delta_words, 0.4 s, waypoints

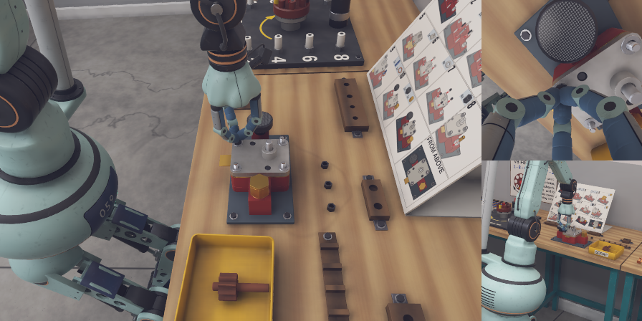R -38 453 503, 1 100 0, 34 0 -94, 0, tips 0 -7 148, 7 0 146, -4 3 146. Base. Camera 1359, -5 72 69, 100 7 0

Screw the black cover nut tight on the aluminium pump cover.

R down 13 away 1 tipaway 1 cw 55 tipleft 1 open 3t500514493i484495492m515491492 B500500500
